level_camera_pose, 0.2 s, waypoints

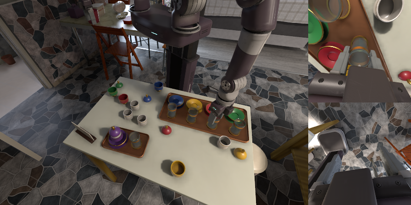R -444 334 1074, 0 100 0, -62 0 79, 94. L 270 565 399, 0 100 1, -84 0 -54, 46. Base. Camera 1433, -3 74 67, 100 4 0
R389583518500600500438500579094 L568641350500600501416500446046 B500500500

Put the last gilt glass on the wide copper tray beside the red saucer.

L568641350499600501416500446074
